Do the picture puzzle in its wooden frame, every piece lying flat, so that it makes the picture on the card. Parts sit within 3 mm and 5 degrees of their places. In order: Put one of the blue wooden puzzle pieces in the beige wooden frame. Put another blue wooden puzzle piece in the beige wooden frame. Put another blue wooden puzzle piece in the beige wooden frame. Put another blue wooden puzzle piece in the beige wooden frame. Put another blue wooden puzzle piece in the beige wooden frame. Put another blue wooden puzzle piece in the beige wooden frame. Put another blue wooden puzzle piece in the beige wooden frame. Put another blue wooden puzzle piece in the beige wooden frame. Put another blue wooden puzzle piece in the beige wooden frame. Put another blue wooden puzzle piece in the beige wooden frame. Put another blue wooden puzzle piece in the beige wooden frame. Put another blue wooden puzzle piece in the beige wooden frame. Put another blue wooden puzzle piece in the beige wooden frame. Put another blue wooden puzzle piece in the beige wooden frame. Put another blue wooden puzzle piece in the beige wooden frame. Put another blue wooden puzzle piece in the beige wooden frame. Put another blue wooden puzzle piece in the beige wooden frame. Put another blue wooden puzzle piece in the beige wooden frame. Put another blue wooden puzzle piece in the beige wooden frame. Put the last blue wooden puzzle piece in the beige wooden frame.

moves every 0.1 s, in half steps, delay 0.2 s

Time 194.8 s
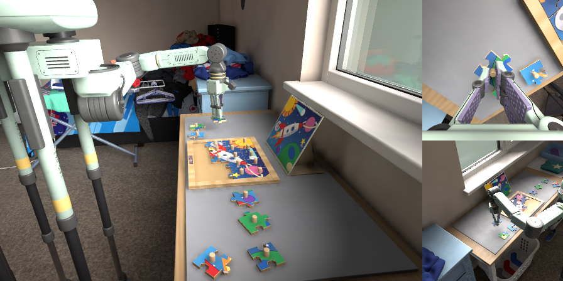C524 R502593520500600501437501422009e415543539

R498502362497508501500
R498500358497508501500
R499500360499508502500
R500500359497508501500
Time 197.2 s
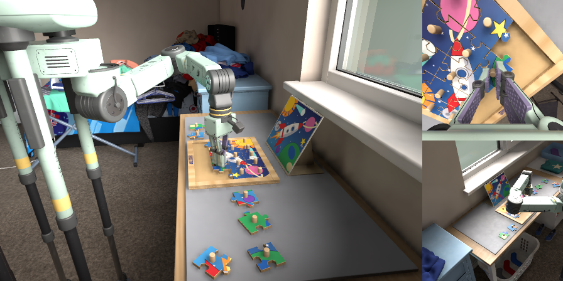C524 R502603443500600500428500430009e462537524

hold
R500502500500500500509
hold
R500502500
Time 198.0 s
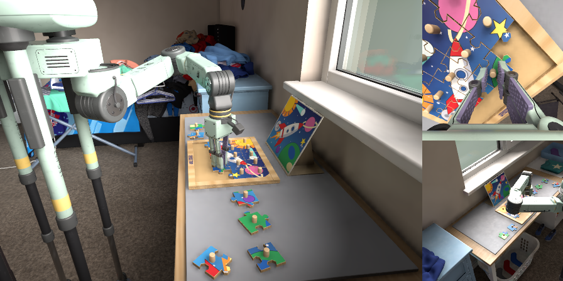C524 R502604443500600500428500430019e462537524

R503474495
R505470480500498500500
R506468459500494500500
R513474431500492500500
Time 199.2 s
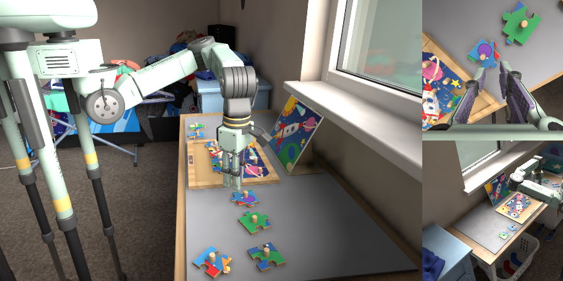C524 R511595397499600500446500416026e491528488

R524506368498480499500
R522508382498484499500
R520508397499486497500
R514508423499490497500
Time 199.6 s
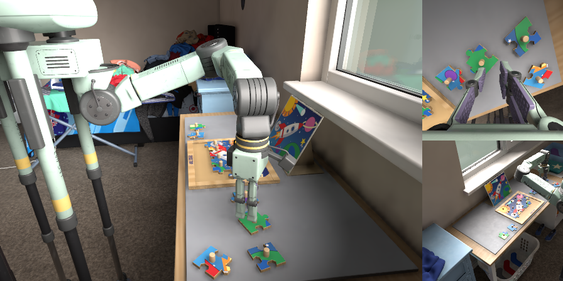C524 R516596366499600501461500408027e500529454

R510508450498494499500
R507506475
R504502491
R501500498499500497500
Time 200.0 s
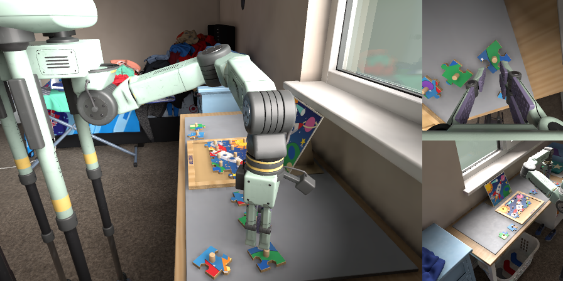C524 R519597354499600501466500406026e501531442

hold
hold
R509508500
R514518498500500500496
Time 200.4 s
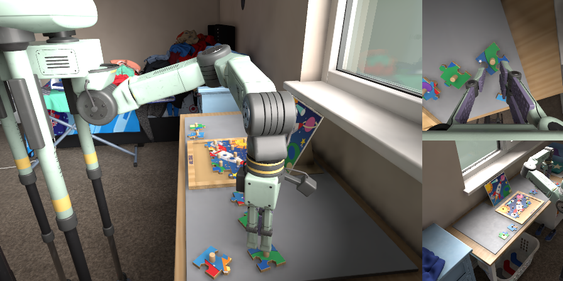C524 R519597353500600500466501406026e501531442

R515528496
R513532495500500500494
R507528499
R502518501498500499488
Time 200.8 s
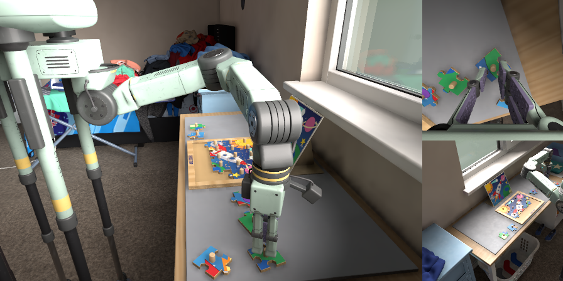C524 R522602353500600500466501406021e501533441

R500508500
hold
hold
hold
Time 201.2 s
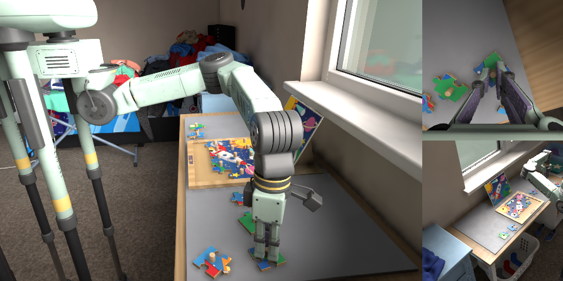C524 R522605353501600500466500406010e502535441

R498500499500500500497
R498500499500500500497
R500490500
R500478500
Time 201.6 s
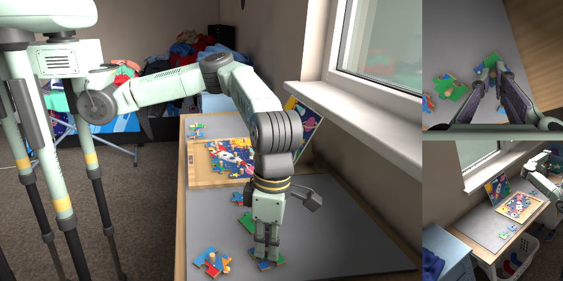C524 R522605353501600500466500406010e502535441

R501460503500502500500
R498450508500506500500
R494456528502518501500
R488468550502536501500
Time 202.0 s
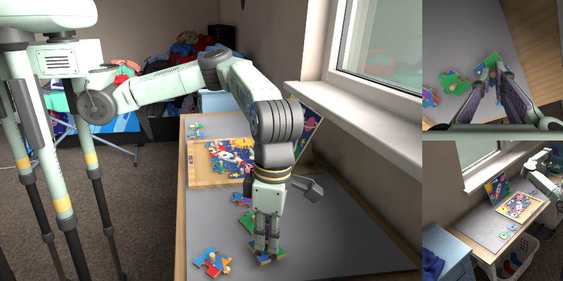C524 R522599353501600500465500406009e501533441

R484484576500554500500
R478496598499570502500e498506603
R472500615501580503500e491512617
R472502621502582501500e483516620
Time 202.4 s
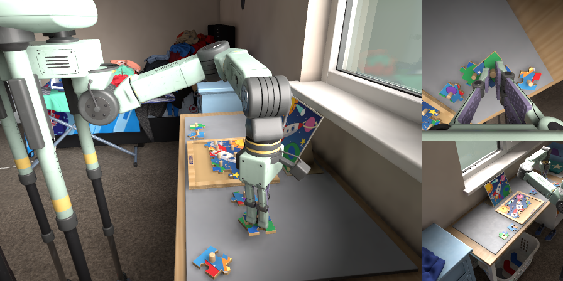C524 R518593369501600500432500427009e500530458

R472502626502586501500
R472500626501586503500
R468500629501586503500
R471502623502584501500
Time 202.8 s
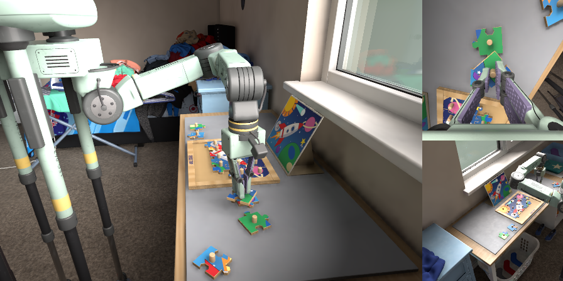C524 R512593392501600500404501473009e497532478

R473502618502582501500
R477502602502572501500
R480502581504558502500
R487506556504542502500
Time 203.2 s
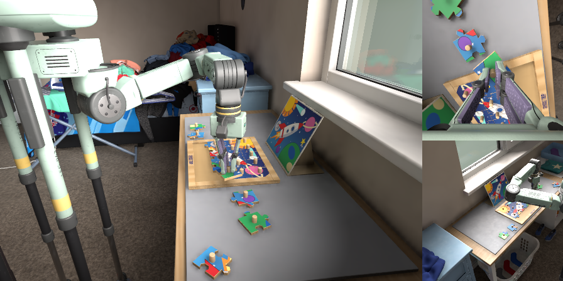C524 R506593421501600499408501539009e481539508

R494522531501524503500
R497536512501510503500
R498534504
R500526500
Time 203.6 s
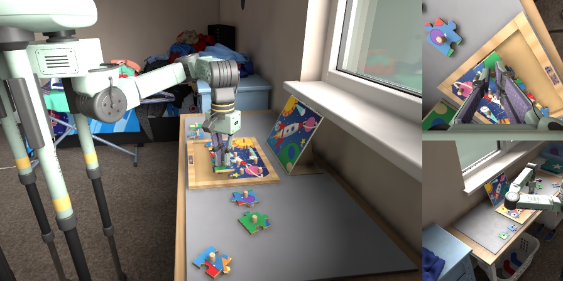C524 R504598429500600500418500558009e476544514

R500514500
hold
hold
hold
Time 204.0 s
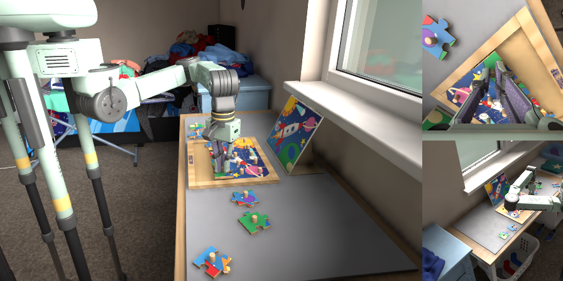C524 R503601429500600500418500558009e476546514

R500502500
R500506500
R498508499498500499500
R498510499
R500512500
R501510498
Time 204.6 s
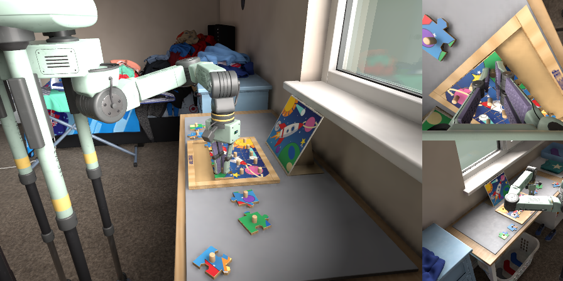C524 R503602429500600500418500558009e476546515

R500506500
hold
hold
R500500500
hold
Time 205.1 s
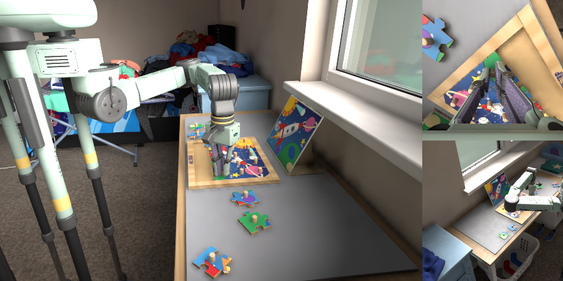C524 R503604428500600500418500558009e476547515

hold
hold
R500500500500500500509
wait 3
R500498500500500500508
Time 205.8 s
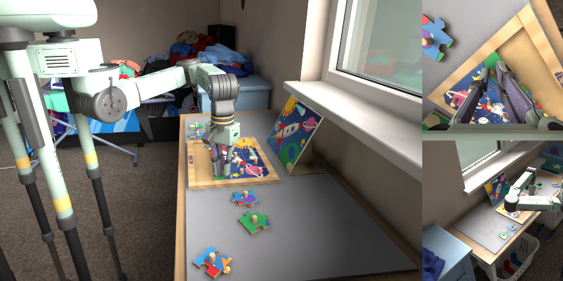C524 R503604428500600500418500558016e476547515

R500496500
R499488502
R500478504
R498470514
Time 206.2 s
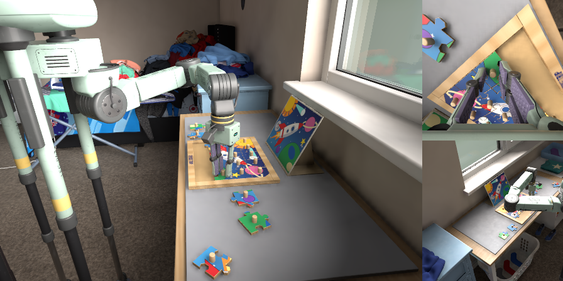C524 R503603428500600500418500558027e476547515

R492468532
R485472555
R478482585500498500500
R475490605500496500500
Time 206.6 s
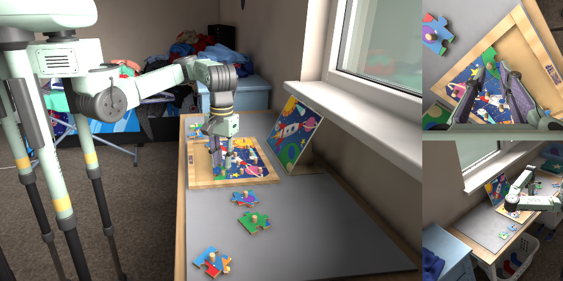C524 R502597433500600500418501558027e469544520

R472496617502496501500
R469500622e371504559
R468500624501496503500e361488547
R466500628e362498535
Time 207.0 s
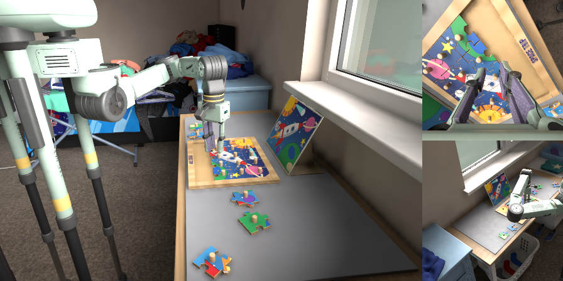C524 R497595453501600500417501556027e452546531

R469502627502496501500
R472504621e382508511
R470506625502496501500e383486500
R472508617e399490494
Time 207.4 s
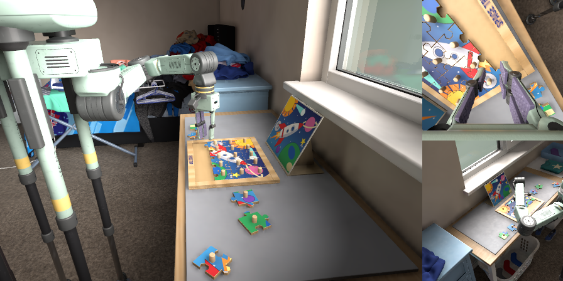C524 R490595480500600499416501554027e422548539

R474508603502498501500
R482508576
R489506552502498501500
R493504530
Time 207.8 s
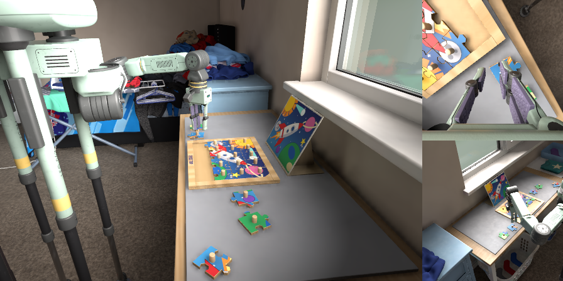C524 R483596505500600499415501552027e400548538

R497502512
hold
hold
R498510495
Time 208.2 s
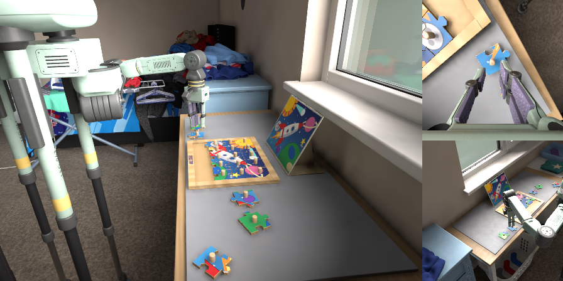C524 R481597513500600500414500552027e395549537

R494518489500500500496
R493528486
R496532489501500498493
R498526495
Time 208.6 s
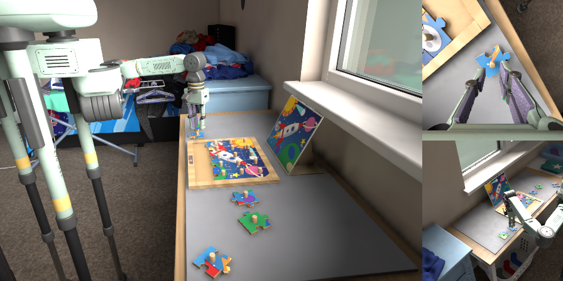C524 R481600511500600500414500552025e395551537

R498516499500500500488
R499508502
R500504500
hold
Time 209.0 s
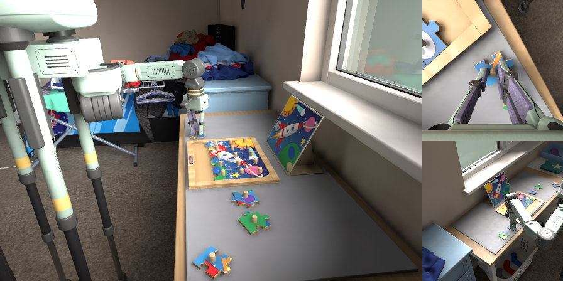C524 R480605510500600500414500552013e394553537

hold
R500500500500500500497
hold
R500496500
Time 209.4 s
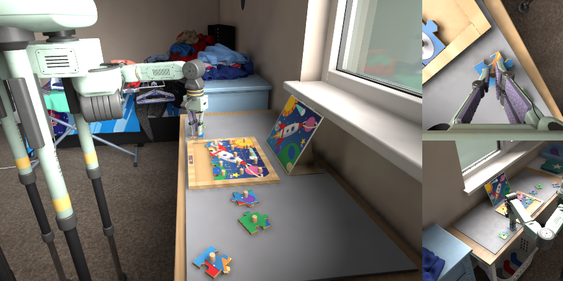C524 R480605510500600500414500552009e394553537

R500490500
R500482500500496500500
R500474496500490500500
R501468489500476500500
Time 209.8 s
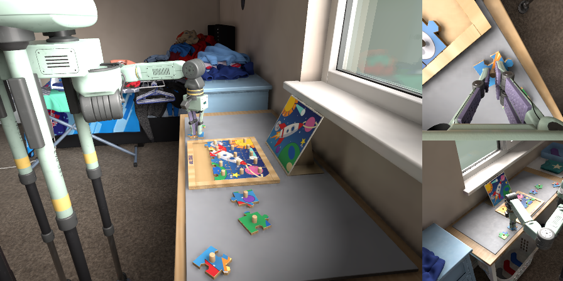C524 R480604510500600500414500551009e394551537

R503464479500458500500
R506468469500438500500
R507474461500424500500
R508482451498414499500
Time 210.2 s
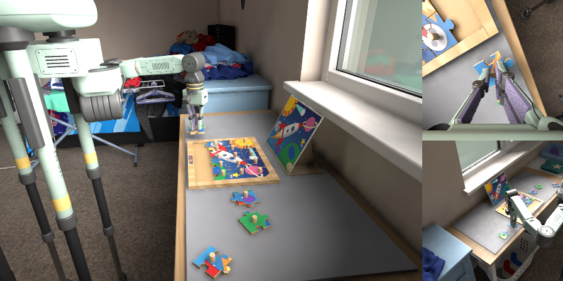C524 R481597507500600501404500529009e397545537

R508490444498412499500
R508496442498412499500
R508500442500410500500
R507506448500412500500
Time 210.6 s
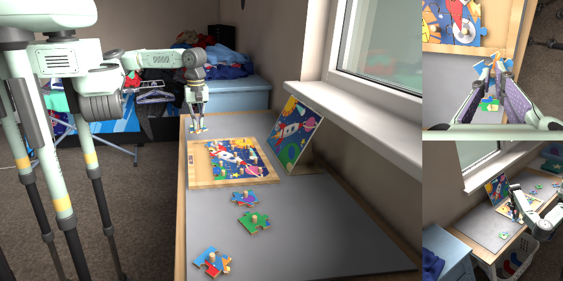C524 R483593496500600500406501467009e403536536

R506512459498416499500
R504518469498430499500
R502522477498452499500
R501524487498472499500
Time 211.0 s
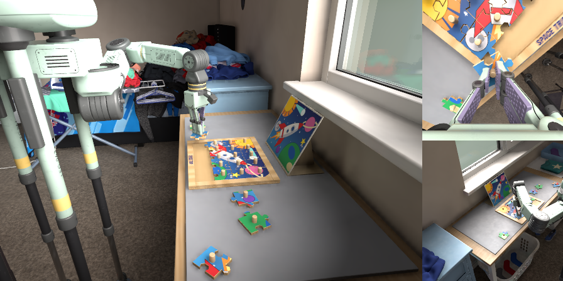C524 R484595487500600501438501421009e408529535

R502522496
R501518498500496500500
R501510498
R500504500
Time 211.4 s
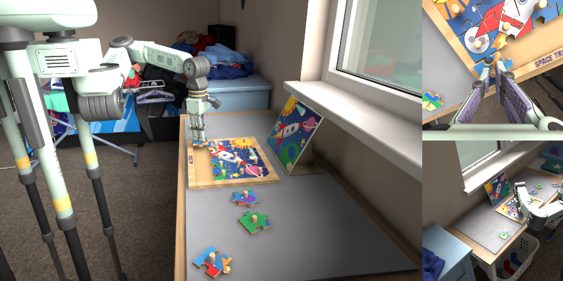C524 R484600483500600500459500409009e411528535

hold
hold
hold
R500500500500502500500
R499504502500504500500
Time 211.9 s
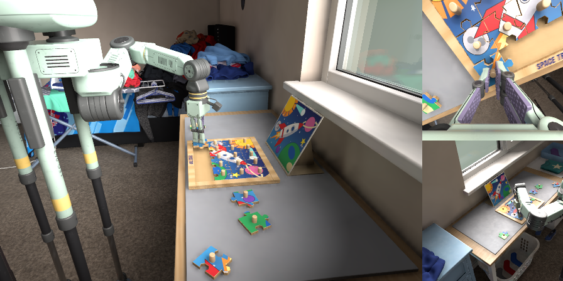C524 R484601483500600500460500408009e411528535

R499506502500506500500
R500508500
R500510500
R500512500
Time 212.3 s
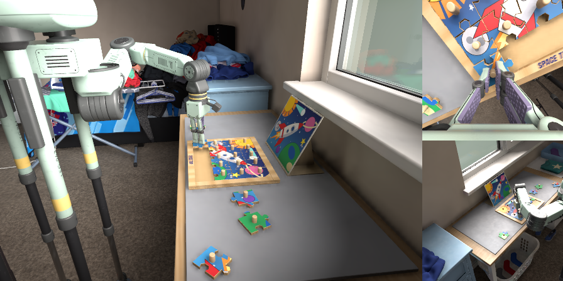C524 R484602483500600500457500410009e411529535

R500510500
R500506500
hold
hold
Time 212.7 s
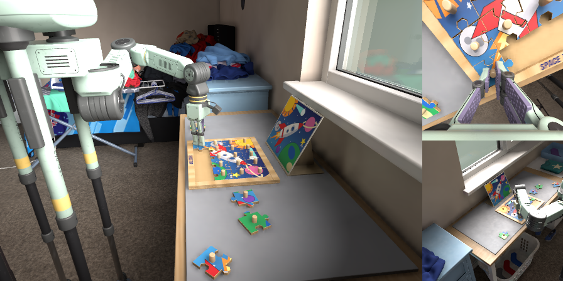C524 R484604483500600500457500410009e412530536

R500500500
hold
hold
hold
R500500500500500500509
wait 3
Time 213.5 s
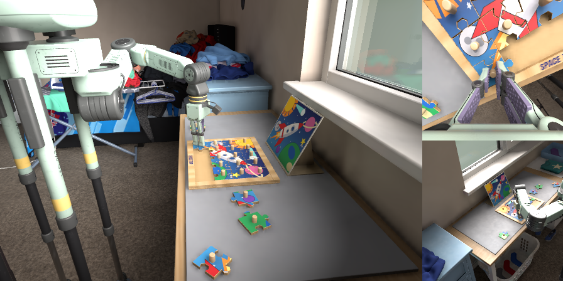C524 R484604483500600500457500410013e411530536

R500496500500500500508
R500488500
R500476500
R500462496
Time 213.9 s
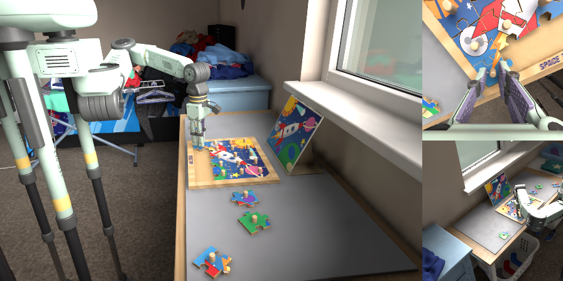C524 R484603483500600500457500410027e411529535

R501460485
R502472463
R503486437499502502500e553500500
R505494410e585514502
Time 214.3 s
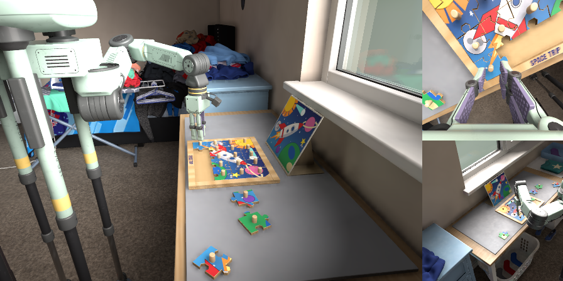C524 R484595480500600500457500410026e413525534

R506500388e609498489
R507502377e631502475
R507500373500502500500e642504461
R508500369e643492441
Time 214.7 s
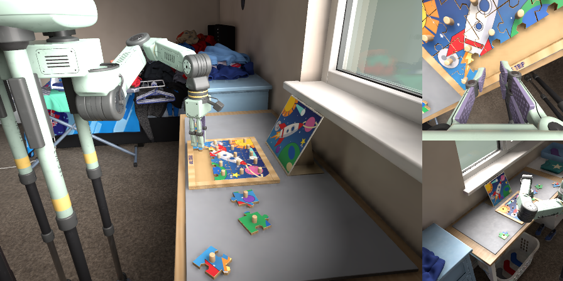C524 R486595457500600501456500410026e436526532

R507500367498502499500e645506427
R507500367e638510412
R508500371498502499500e619492397
R508500371e611506391
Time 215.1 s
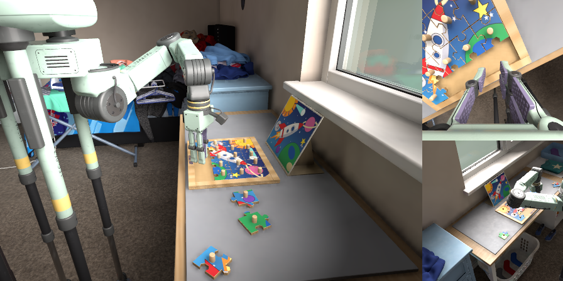C524 R488595428500600501455500411026e468526516

R508500371498502499500e603524385
R509500367e587514375
R507500367498502499500
R507500368
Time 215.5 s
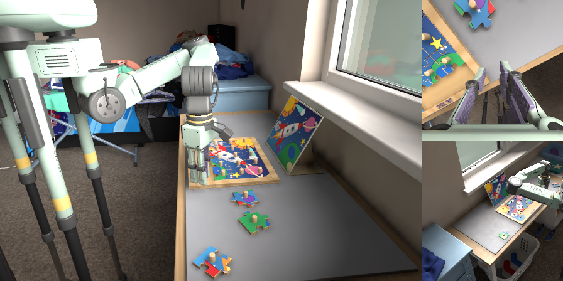C524 R489595404500600501454501411026e486528497

R508500369498502499500
R509500374
R509500378
R509500396
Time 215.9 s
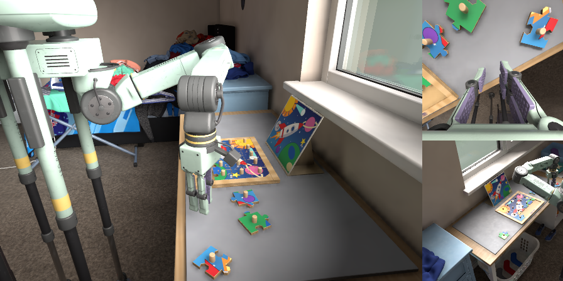C524 R490595375499600501453501412026e498527468

R508504417
R506512445496502498500
R506516469
R505508489498500499500
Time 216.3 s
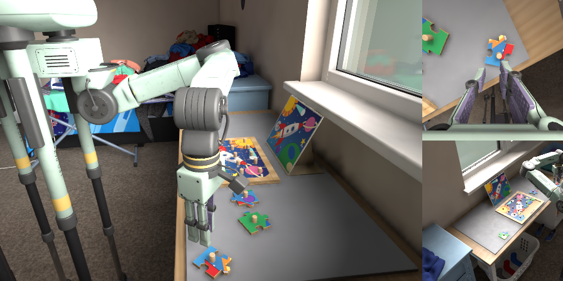C524 R491596354500600501453501412026e500528445

R503502499
R502500501
hold
R504504500
R511510496
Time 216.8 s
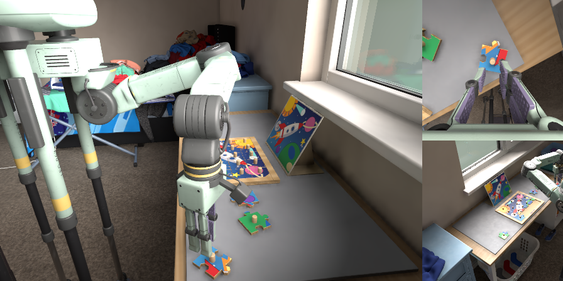C524 R492597352500600500452500412026e500529441

R514520493500500500496
R512530493
R509532495500500500493
R504524497
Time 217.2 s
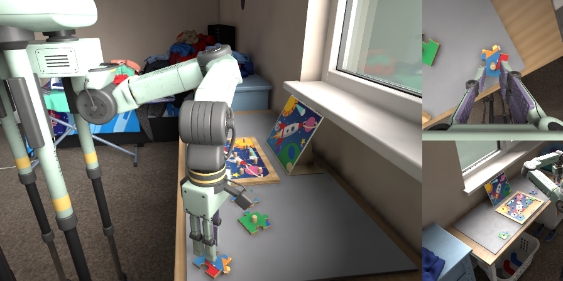C524 R495601350500600500452500412022e501532440

R502514501498500499488
R500506500
hold
hold
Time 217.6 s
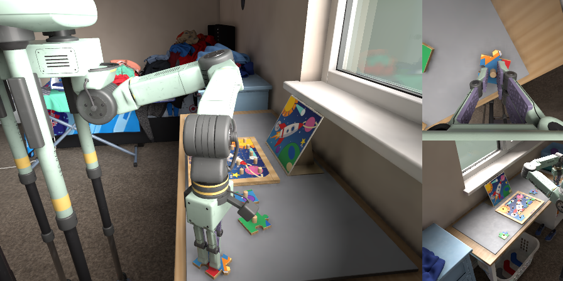C524 R495605350500600500452500412012e501533440

hold
R500500500500500500497
R500496500
R500484500
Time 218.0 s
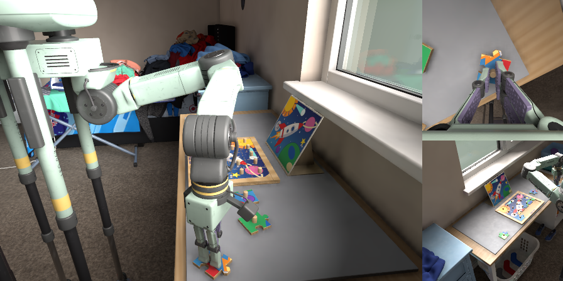C524 R495605350500600500452500412009e502534440

R499470502
R499452506
R500448520502498501500e495480520
R497460545502494501500e497482543
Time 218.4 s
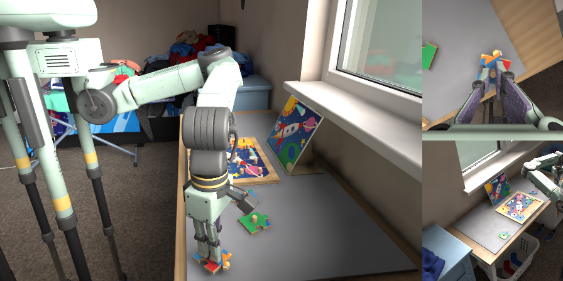C524 R495601350500600499452500412009e501532440

R496480575500490500500
R494492603500484500500
R491498622500480500500
R492500631502476501500e477500629
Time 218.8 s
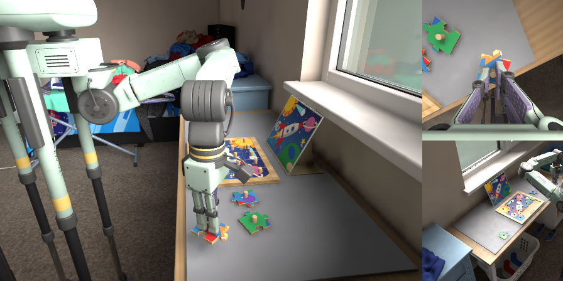C524 R494593366500600499459500409009e500526457

R490502639502472501500e473530638
R489502641501468503500e459530640
R492500635501468503500e440512633
R491500637502468501500e423504627
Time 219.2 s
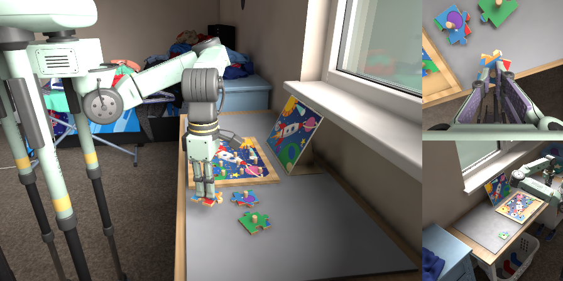C524 R491593395501600499478499402009e492529486

R490502639502466501500e407508628
R490502639502466501500e392512622
R489502636501468503500e380518609
R488500638501470503500e368522597
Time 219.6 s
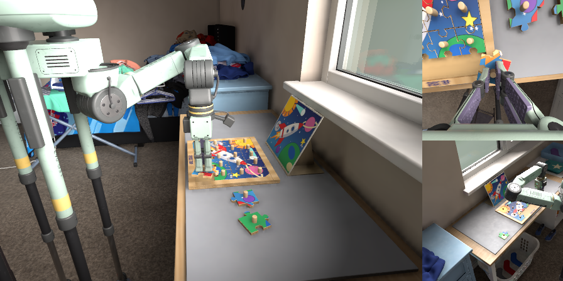C524 R489593425501600499503499400009e472531514

R491500637502474501500e355508582
R492500635502476501500e353504564
R490502619502482501500e376518543
R493502594502486501500
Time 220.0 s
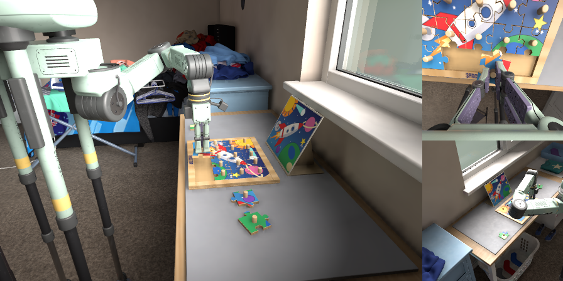C524 R487593451501600499521499402009e449534530

R498508565502490501500
R499524535
R500536513
R501534503
